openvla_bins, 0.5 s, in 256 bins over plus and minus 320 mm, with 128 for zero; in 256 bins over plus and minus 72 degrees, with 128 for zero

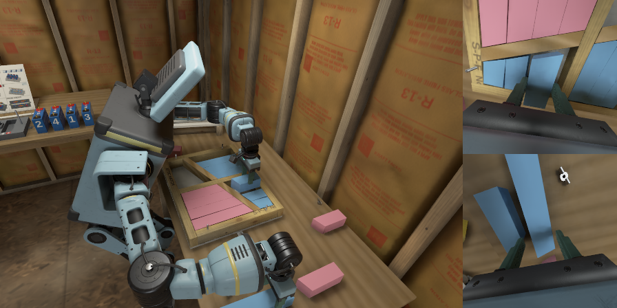R 120 406 753, -4 81 59, -35 -56 75, 63. L 69 100 1114, -3 80 59, -41 -55 73, 48. Base. Camera 843, 4 -81 -59

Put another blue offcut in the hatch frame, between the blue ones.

127 136 135 128 128 128 145 129 141 135 128 128 128 106 128 128 128
